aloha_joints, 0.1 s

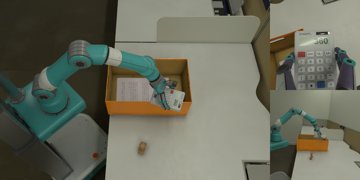R joints 41 36 82 -36 40 120, 448 -408 227, 21 -51 -84, -89 -45 4, 95, tips 0 -55 123, 10 55 124, -10 54 124. Torso joints 528. Camera -31 -682 1247, 34 35 -87, 72 -70 -1
[0.711, 0.633, 1.425, -0.629, 0.696, 2.086, 0.90, 0.000, -0.055, 0.123, 0.010, 0.055, 0.124, -0.010, 0.054, 0.124, 0.528]

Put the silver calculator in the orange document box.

[0.619, 0.637, 1.414, -0.589, 0.695, 2.041, 0.76, 0.000, -0.042, 0.126, 0.010, 0.043, 0.126, -0.010, 0.043, 0.126, 0.528]
